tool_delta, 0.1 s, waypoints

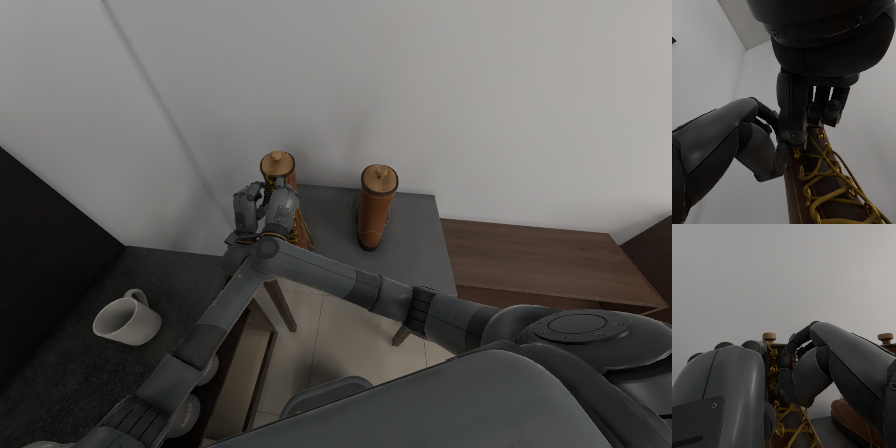R -162 415 477, -25 33 91, 50 -76 42, 0, tips 17 37 108, 24 53 109, 6 44 69, -13 41 62. L -194 419 490, 38 -2 93, 19 98 -5, 0, tips 17 -40 107, 24 -50 109, 6 -45 66, -13 -42 58. Base. Camera 629, 0 76 65, 100 0 0

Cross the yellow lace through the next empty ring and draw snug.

R500501499500500500500t500497499i501507500m500500506r500499505 L501500500500500500500t501497499i500504497m500500500r500500501 B500500500
